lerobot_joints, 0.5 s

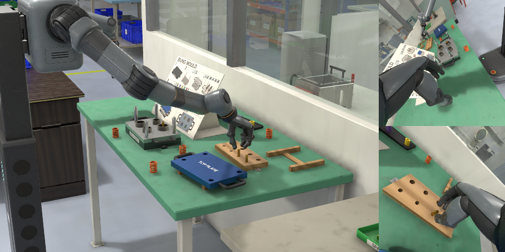R joints 32 50 -56 76 34 -36 44, 652 -304 70, 0 0 -100, 100 6 0, 21, tips 17 27 123, 25 65 125, 6 65 124, -13 40 67. L joints -7 89 -11 103 123 -60 -79, 416 421 192, 0 0 -100, -27 96 0, 61, tips 17 -8 124, 27 -85 125, 6 -86 125, -13 -40 67. Torso joints 821. Base. Camera -330 -2001 828, 39 86 -33, 91 -42 -1
{"right_j1.pos": 32.0, "right_j2.pos": 49.6, "right_j3.pos": -55.6, "right_j4.pos": 76.0, "right_j5.pos": 34.0, "right_j6.pos": -35.5, "right_j7.pos": 44.1, "right_grip.pos": 22, "right_thumb_x.pos": 17.2, "right_thumb_y.pos": 27.2, "right_thumb_z.pos": 123.3, "right_index_x.pos": 25.1, "right_index_y.pos": 64.6, "right_index_z.pos": 124.7, "right_middle_x.pos": 5.6, "right_middle_y.pos": 65.1, "right_middle_z.pos": 124.4, "right_ring_x.pos": -13.1, "right_ring_y.pos": 40.4, "right_ring_z.pos": 66.6, "left_j1.pos": -7.2, "left_j2.pos": 88.7, "left_j3.pos": -11.5, "left_j4.pos": 102.8, "left_j5.pos": 123.1, "left_j6.pos": -60.1, "left_j7.pos": -79.1, "left_grip.pos": 63, "left_thumb_x.pos": 16.9, "left_thumb_y.pos": -8.1, "left_thumb_z.pos": 123.5, "left_index_x.pos": 27.1, "left_index_y.pos": -85.3, "left_index_z.pos": 125.1, "left_middle_x.pos": 5.6, "left_middle_y.pos": -85.7, "left_middle_z.pos": 125.1, "left_ring_x.pos": -13.1, "left_ring_y.pos": -40.3, "left_ring_z.pos": 66.7, "t1.pos": 820.6, "forward.pos": 0.0, "left.pos": 0.0, "turn_left.pos": 0.0}

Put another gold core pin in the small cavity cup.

{"right_j1.pos": 31.3, "right_j2.pos": 47.4, "right_j3.pos": -55.8, "right_j4.pos": 72.7, "right_j5.pos": 32.0, "right_j6.pos": -33.3, "right_j7.pos": 44.3, "right_grip.pos": 6, "right_thumb_x.pos": 17.2, "right_thumb_y.pos": 33.7, "right_thumb_z.pos": 123.3, "right_index_x.pos": 23.6, "right_index_y.pos": 53.8, "right_index_z.pos": 124.9, "right_middle_x.pos": 5.6, "right_middle_y.pos": 55.3, "right_middle_z.pos": 124.5, "right_ring_x.pos": -13.3, "right_ring_y.pos": 40.3, "right_ring_z.pos": 66.1, "left_j1.pos": -7.2, "left_j2.pos": 88.7, "left_j3.pos": -11.5, "left_j4.pos": 102.8, "left_j5.pos": 123.1, "left_j6.pos": -60.1, "left_j7.pos": -79.1, "left_grip.pos": 63, "left_thumb_x.pos": 17.0, "left_thumb_y.pos": -8.2, "left_thumb_z.pos": 123.6, "left_index_x.pos": 27.1, "left_index_y.pos": -85.4, "left_index_z.pos": 125.1, "left_middle_x.pos": 5.6, "left_middle_y.pos": -85.6, "left_middle_z.pos": 125.1, "left_ring_x.pos": -13.2, "left_ring_y.pos": -40.4, "left_ring_z.pos": 66.2, "t1.pos": 820.6, "forward.pos": 0.0, "left.pos": 0.0, "turn_left.pos": 0.0}
